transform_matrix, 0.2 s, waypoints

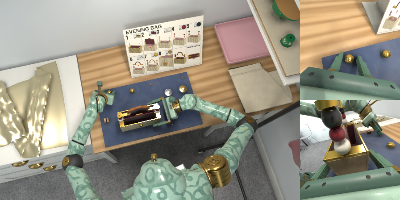R 466 -134 74, 16 93 -32, 99 -17 0, 110. L 690 32 32, 48 -38 -79, -61 -79 1, 41. Base. Camera 148 23 1386, 29 -13 -95, -40 -92 0
right matrix: 0.052 0.986 0.158 0.466 0.320 -0.166 0.933 -0.134 0.946 0.002 -0.324 0.074; gripper: 0.110
left matrix: 0.630 -0.609 0.483 0.690 -0.478 -0.793 -0.378 0.032 0.613 0.008 -0.790 0.032; gripper: 0.041
base: 0.000 0.000 0.000

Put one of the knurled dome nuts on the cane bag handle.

right matrix: 0.051 0.986 0.158 0.466 0.320 -0.166 0.933 -0.134 0.946 0.003 -0.324 0.074; gripper: 0.071
left matrix: 0.630 -0.609 0.483 0.691 -0.477 -0.793 -0.378 0.032 0.613 0.008 -0.790 0.032; gripper: 0.001
